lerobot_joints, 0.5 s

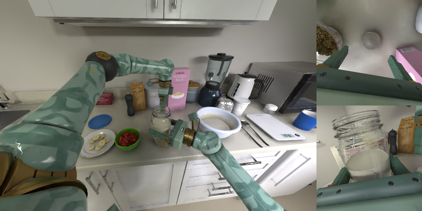R joints 59 -5 -64 78 -78 41 -74, 411 273 145, -18 98 0, 98 18 -1, 80. L joints -53 142 46 65 150 -93 158, 590 365 124, -1 -2 -100, 90 43 -2, 100. Torso joints 306. Camera 149 57 454, 66 53 -53, 63 -78 0
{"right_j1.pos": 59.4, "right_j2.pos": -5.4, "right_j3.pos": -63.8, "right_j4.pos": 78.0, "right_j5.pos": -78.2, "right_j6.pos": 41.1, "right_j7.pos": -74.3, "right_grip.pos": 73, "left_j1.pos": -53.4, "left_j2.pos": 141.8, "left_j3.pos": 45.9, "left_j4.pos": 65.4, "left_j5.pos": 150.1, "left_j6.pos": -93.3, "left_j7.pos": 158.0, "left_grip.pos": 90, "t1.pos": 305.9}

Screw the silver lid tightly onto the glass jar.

{"right_j1.pos": 59.5, "right_j2.pos": -5.4, "right_j3.pos": -63.8, "right_j4.pos": 78.1, "right_j5.pos": -78.2, "right_j6.pos": 41.1, "right_j7.pos": -74.2, "right_grip.pos": 64, "left_j1.pos": -55.6, "left_j2.pos": 142.4, "left_j3.pos": 44.9, "left_j4.pos": 64.3, "left_j5.pos": 148.7, "left_j6.pos": -89.7, "left_j7.pos": 159.3, "left_grip.pos": 90, "t1.pos": 306.1}
